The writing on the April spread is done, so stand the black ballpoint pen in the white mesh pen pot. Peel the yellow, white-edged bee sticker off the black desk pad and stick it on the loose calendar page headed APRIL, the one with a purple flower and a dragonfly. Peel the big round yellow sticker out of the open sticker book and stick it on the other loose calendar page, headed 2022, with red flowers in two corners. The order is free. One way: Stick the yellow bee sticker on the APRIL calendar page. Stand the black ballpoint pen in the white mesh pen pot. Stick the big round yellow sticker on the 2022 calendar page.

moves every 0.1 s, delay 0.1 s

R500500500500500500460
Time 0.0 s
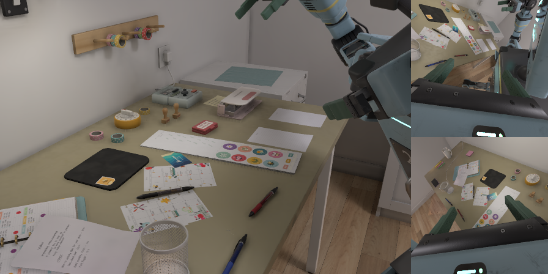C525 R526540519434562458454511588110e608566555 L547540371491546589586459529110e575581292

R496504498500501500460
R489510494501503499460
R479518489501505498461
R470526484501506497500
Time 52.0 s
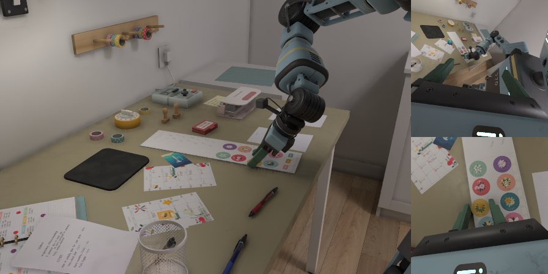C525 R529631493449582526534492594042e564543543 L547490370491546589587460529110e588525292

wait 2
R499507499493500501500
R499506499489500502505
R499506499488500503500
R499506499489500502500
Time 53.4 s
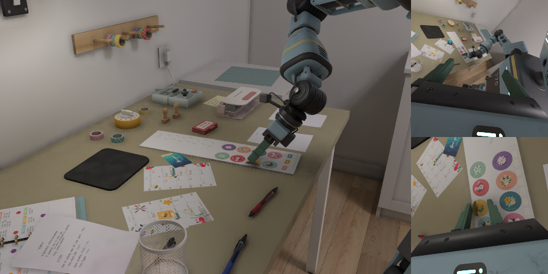C525 R529629494440580505534520592035e571536549 L547490370491546589587460529110e588525292

hold
hold
hold
R500501499501500499496
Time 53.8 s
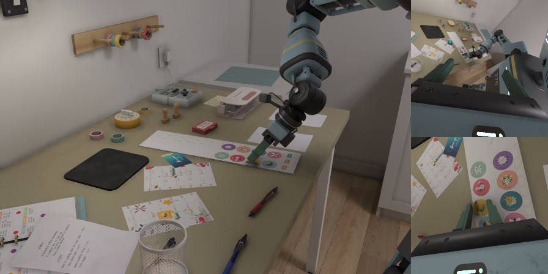C525 R528629494440580505534520592032e571536549 L547489370491546588587460529110e588525292

R500501498503500499500
R499501497504500499496
R499501497504500498500
R499501497504500498496
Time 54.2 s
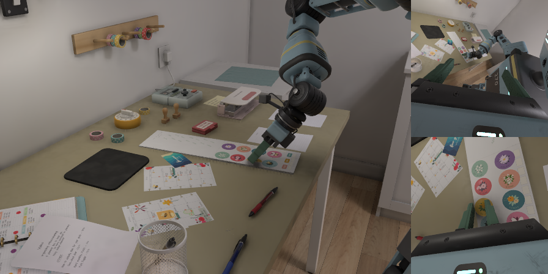C525 R528629493442581508534515593024e569538548 L547489371491546588587460529110e588525292

R499501497503500499500
R499500498502500499496
hold
R500500500500500500496
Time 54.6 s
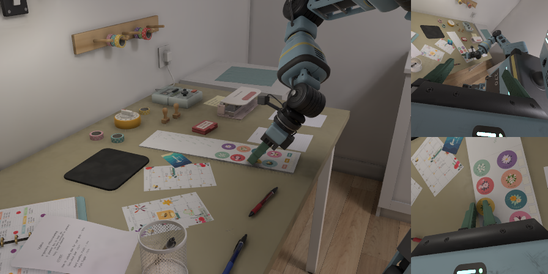C525 R528630492444582512534511593016e568539547 L547489371491546588587460529110e588525292

hold
R500499501500500500497
R500497501
R500495501500500500497
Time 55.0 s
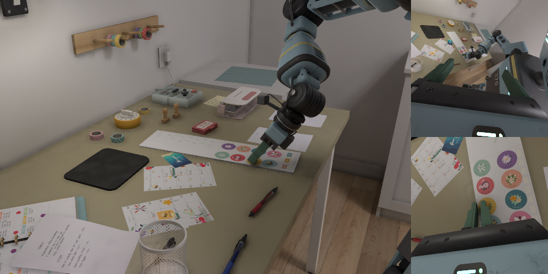C525 R528629492443582511534511593008e568538547 L547489371491546588587460529110e588525292

R501493502
R501490504
R501487504
R502485504
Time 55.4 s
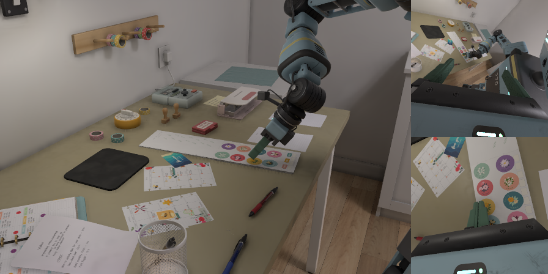C525 R528625493443582511534511593000e569535549 L547489370491546588587460529110e588525292

R502484505
R501490503
R500497501
hold
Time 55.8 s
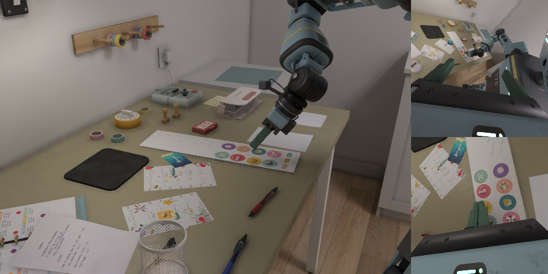C525 R529620494443582511534511593000e571531550 L547489370491546588587460529110e588525292

hold
R500504501503500499540
R500509501505500498540
R500514500507500497540
R501517501509501496530
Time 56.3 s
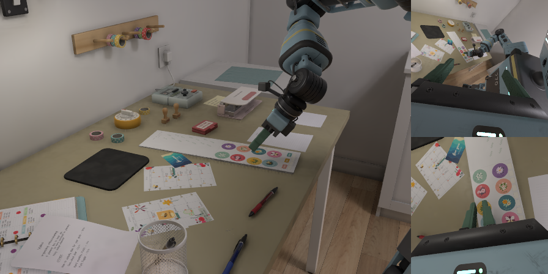C525 R529623495445582516535505594028e569535548 L547490370491546588587460529110e588525292

R501514501508501497500
R501510501506501498500
hold
R500502501501500499500
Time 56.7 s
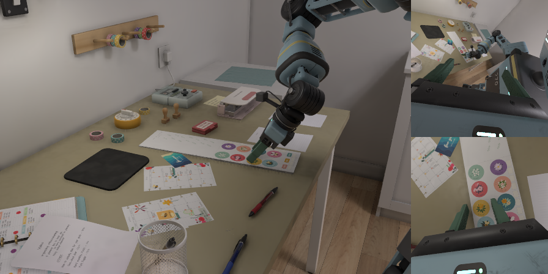C525 R529628495449582525536494593051e566541545 L547490370491546588587460529110e588525292

R500500500
hold
hold
R499502500
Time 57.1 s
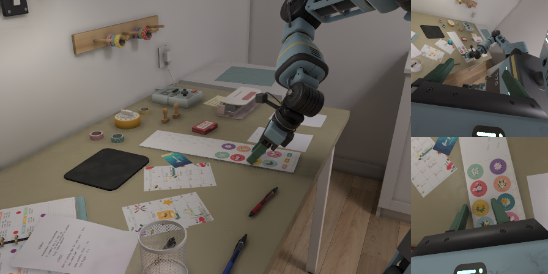C525 R529628495449582525536493593051e566541545 L547490370491546588587460529110e588525292

R498505499
R499506499
R500506500
R500506501
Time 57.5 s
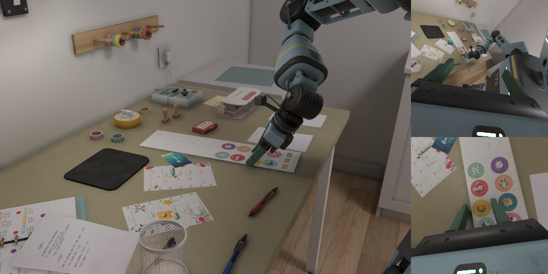C525 R528630495449583525536494593051e566542544 L547490370491546588587460529110e588525292

R500506500
R500500500
hold
hold
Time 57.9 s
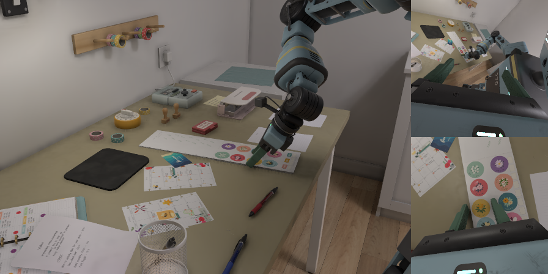C525 R528631495449582525536493593051e565542544 L547490370491546588587459529110e588525292

R500500500
hold
hold
R500503500
R500506500
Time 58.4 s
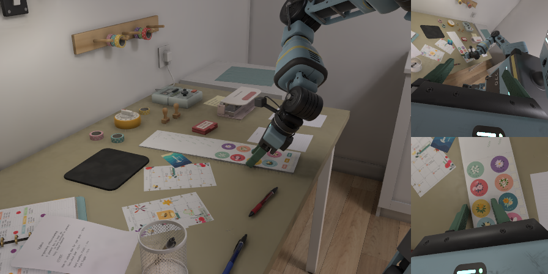C525 R528631495449582525536493593051e566542544 L547490370491546588587460529110e588525292

hold
R500506500499500499500
hold
hold
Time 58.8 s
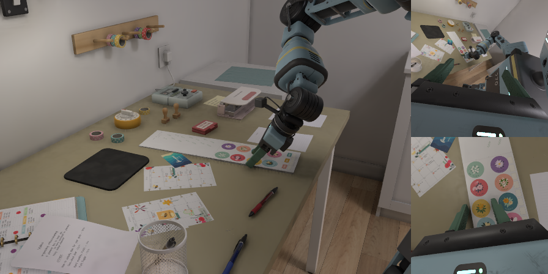C525 R528631495449582526536492593051e565543544 L547490370491546589587460529110e588525292

R500506500498500500494
hold
R500506499498500499494
hold
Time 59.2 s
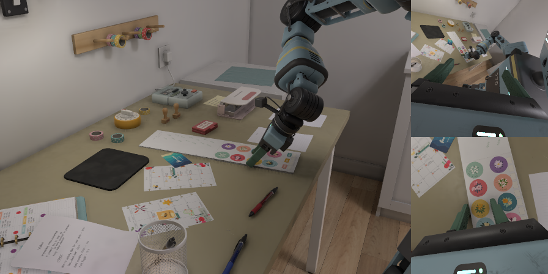C525 R528631495450582527536492593047e565543544 L547490370491546588587460529110e588525292

R500506499498500500494
R500506499498500500494
hold
R500506500497500499494
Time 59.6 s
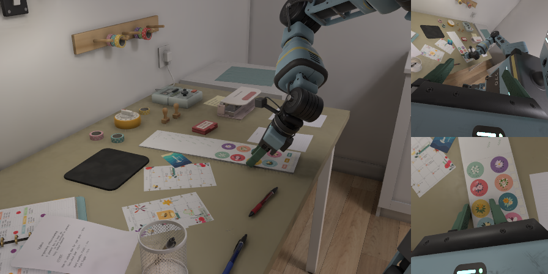C525 R528631495449582527536492593042e565543544 L547490370491546589587460529110e588525292

R501506501498500499494
R501507502
hold
hold
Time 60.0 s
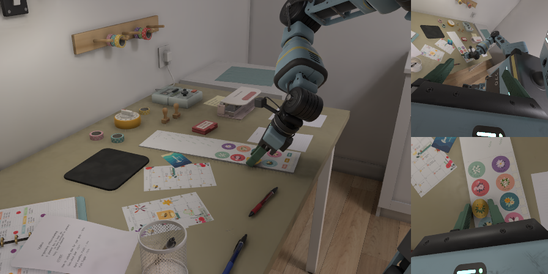C525 R528631495449582526536493593038e565543544 L547490370491546589587460529110e588525292

R501506502499500499492
R501506501
R501507501499500499492
R500506500
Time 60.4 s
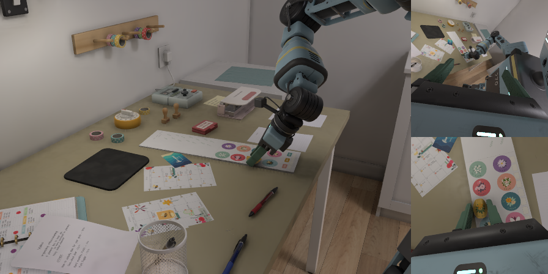C525 R528630494449582525536494593027e565543544 L547490370491546589587460529110e588525292

R501506500500501499492
R500506499
hold
hold
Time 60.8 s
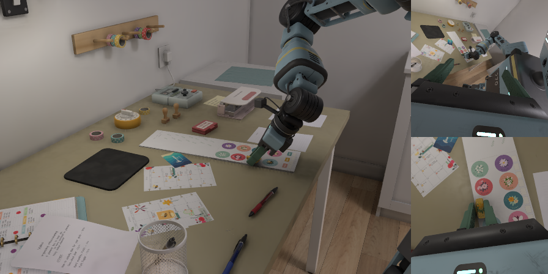C525 R528630493449582526536493593020e565544543 L547490370491546588587460529110e588525292

R501503501
R501501501
R500499501
R500497501
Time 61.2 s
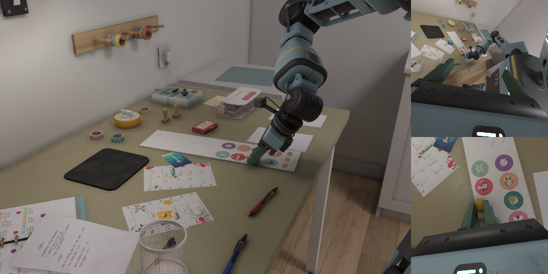C525 R528630493449582525536494593019e565543543 L547490370491546588587460529110e588525292

R500494500
R500492500
R500488500
R500485500
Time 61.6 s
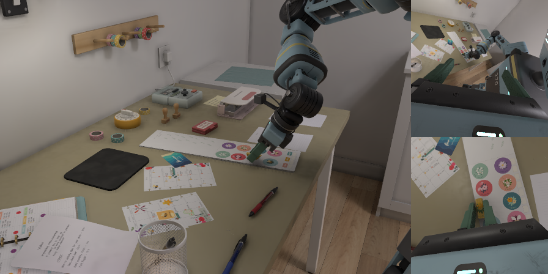C525 R528627494450583525536494593018e565542544 L547489370491546588587460529110e588525292

R500490500
R500497500
hold
hold
R490500496500497500500
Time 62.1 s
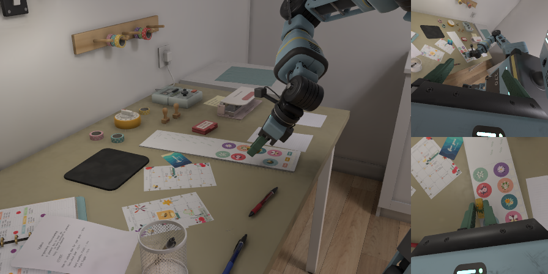C525 R528624494450583525536494593018e566540545 L547489371491546588587460529110e588525292

R479500492499495500500
R466499488499493500500
R456499484499490500500
R451499482498489500500
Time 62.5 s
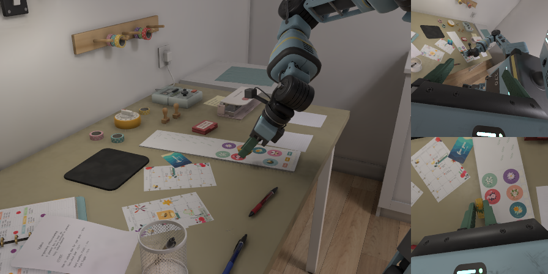C525 R516624490448583520528495596018e562540543 L547489371491546588587460529110e588525292

R450499481498489500500
R450498482498489501500e483502486
R452500482498489501500e482502485
R458505484498491500500
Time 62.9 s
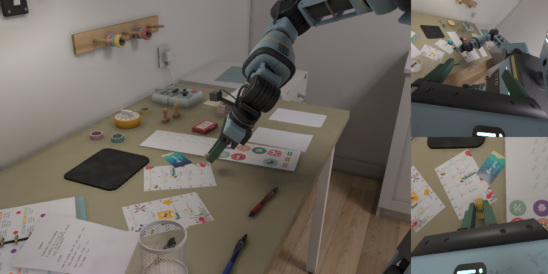C525 R494623482445583509512497599018e555542537 L547489371491546588587460529110e588525292

R465510487499493500500
R474511491499495501500
R483512494499497501500
R492508497
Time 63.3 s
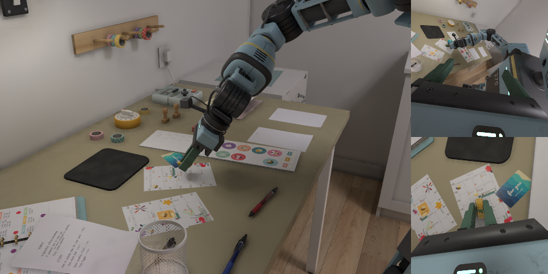C525 R480627477444583502502499600018e550545530 L547489370491546588587460529110e588525292

hold
hold
hold
hold
R500502500
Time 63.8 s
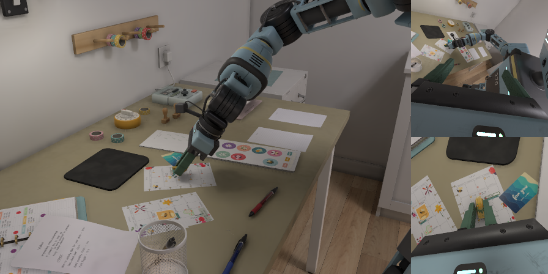C525 R479629477444583501502499600018e550546530 L547489370491546588587460529110e588525292

R500504500
R500506500
R500506500
R500506500
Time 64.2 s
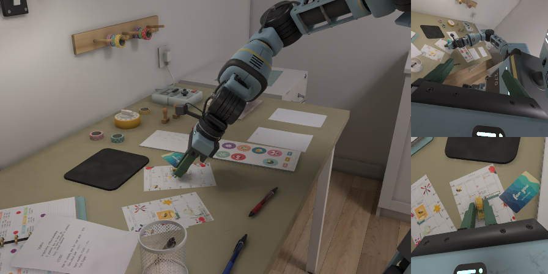C525 R479630477444583502502499600018e549547529 L547490370491546588587460529110e588525292

R500505500
R500505500
R500500500
hold
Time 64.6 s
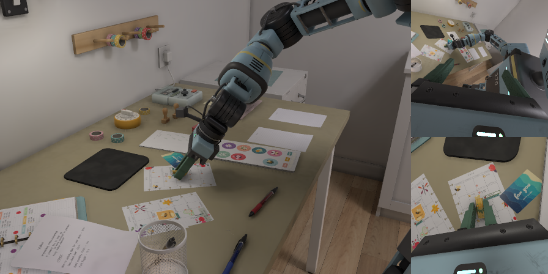C525 R479631477443582502502499600018e549547529 L547489370491546588587460529110e588525292

hold
hold
hold
hold
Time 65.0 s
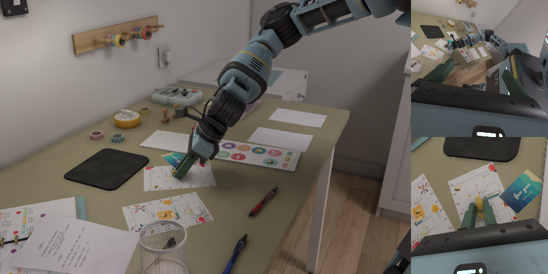C525 R479631477444583502502499600018e549547529 L547490370491546588587460529110e588525292

R500499500
R501498500500500499511
hold
hold
hold
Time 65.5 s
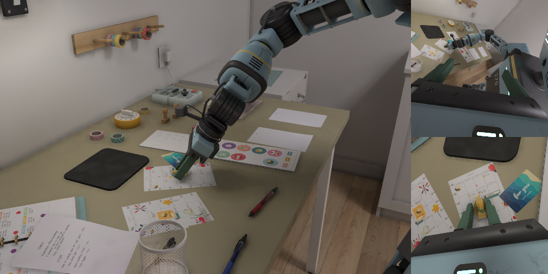C525 R479631477445583502502499600029e549547529 L547489370491546588587460529110e588525292

hold
hold
hold
hold
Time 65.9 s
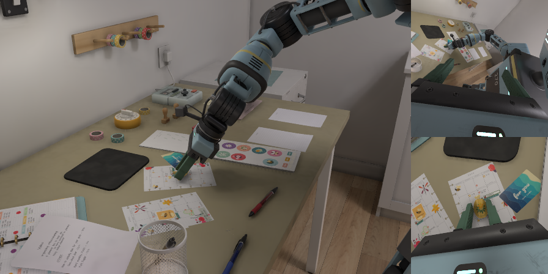C525 R479631477445583502502499600029e549547529 L547490370491546588587460529110e588525292

hold
hold
hold
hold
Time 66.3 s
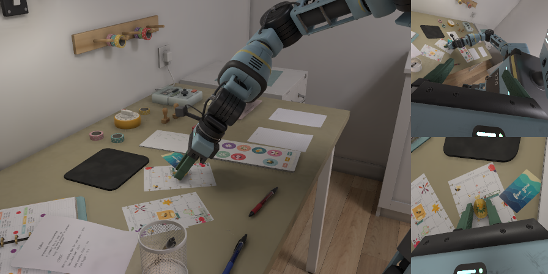C525 R479631477445583502502499600029e549547529 L547490370491546588587460529110e588525292

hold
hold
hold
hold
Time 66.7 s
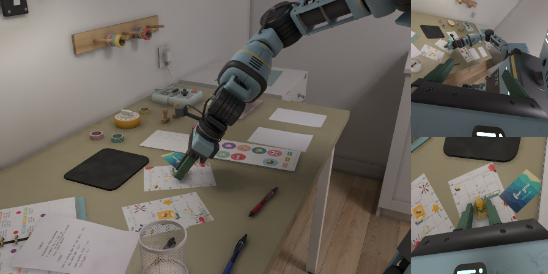C525 R479631477445583502502499600029e549547529 L547490370491546588587460529110e588525292

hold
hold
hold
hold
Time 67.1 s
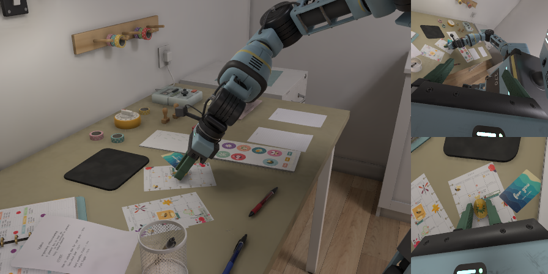C525 R479631477445583502502499600029e549547529 L547490370491546588587460529110e588525292

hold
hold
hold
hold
